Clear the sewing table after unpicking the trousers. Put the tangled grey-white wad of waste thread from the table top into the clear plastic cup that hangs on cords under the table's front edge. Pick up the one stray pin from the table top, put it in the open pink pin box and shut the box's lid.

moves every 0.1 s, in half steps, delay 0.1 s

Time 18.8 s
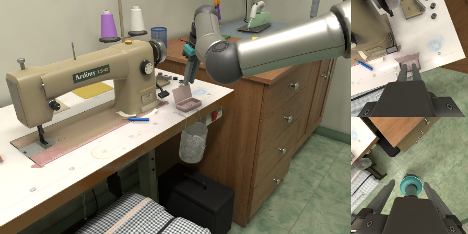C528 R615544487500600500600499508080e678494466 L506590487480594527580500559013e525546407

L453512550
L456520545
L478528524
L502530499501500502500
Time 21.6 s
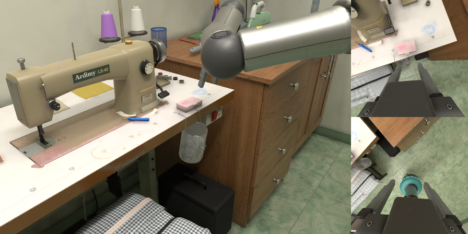C528 R615544487500600500600500508080e677493466 L523584471480594528580500559051e521537390

hold
hold
L500500500
hold
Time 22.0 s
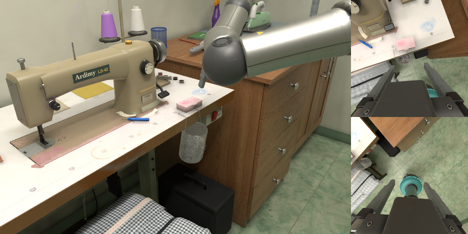C528 R615544487500600500600500508080e677493466 L525583469480594528580500559080e522539388

hold
hold
hold
hold
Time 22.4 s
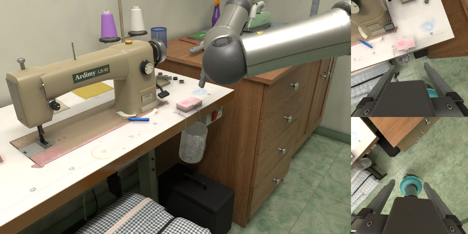C528 R615544487500600500600500508080e678493466 L525583468480594528580500559080e522539388

hold
hold
hold
hold
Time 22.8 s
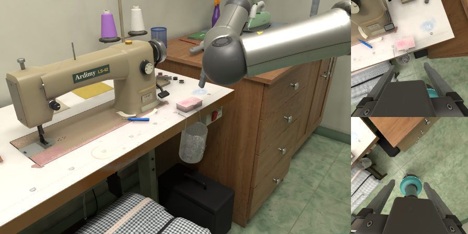C528 R615544487500600500600500508080e678493466 L525583469480594528580500559080e522539388

done
